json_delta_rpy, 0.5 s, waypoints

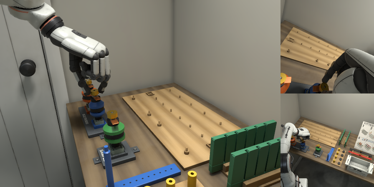R 515 -51 989, 1 0 -100, 72 -70 1, 7, tips 16 46 177, 28 86 178, 10 63 100, -14 58 89, -31 58 79. Camera 155 -610 1228, 65 66 -38, 69 -72 -5

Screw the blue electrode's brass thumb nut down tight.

{"arm": {"position": {"x": 0.0, "y": 0.2, "z": 0.1}, "rotation": {"roll": -0.6, "pitch": 0.5, "yaw": -0.1}, "grip": 0.10, "thumb": {"thumb_x": 7.0, "thumb_y": -5.0, "thumb_z": 0.1}, "index": {"index_x": -6.5, "index_y": 6.3, "index_z": 0.1}, "middle": {"middle_x": 0.0, "middle_y": 0.0, "middle_z": 0.1}, "ring": {"ring_x": -0.1, "ring_y": 0.0, "ring_z": -0.6}, "little": {"little_x": -0.2, "little_y": 0.1, "little_z": -0.7}}}
